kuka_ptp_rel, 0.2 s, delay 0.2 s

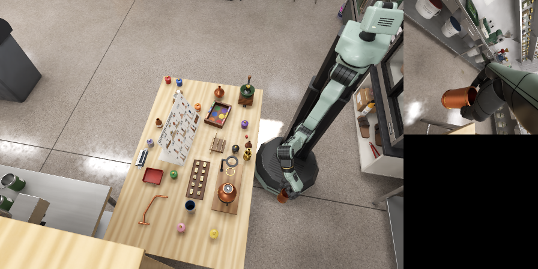R joints 12 20 107 37 -100 -81, 646 2 253, 41 -9 -91, 24 97 1, 32, tips 20 20 149, 20 89 150, 8 54 76, -13 51 68. Torso joints 743. Base. Camera 1226 -155 1634, -43 -27 -86, -49 87 -3

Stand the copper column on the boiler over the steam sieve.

PTP_REL {A1 4.01, A2 4.28, A3 -5.15, A4 1.59, A5 -0.75, A6 -2.07}
GRIP(16.8)
SET_thumb({thumb_x -0.9, thumb_y -0.5, thumb_z -0.7})
SET_ring({ring_x 0.0, ring_y 1.0, ring_z 0.1})
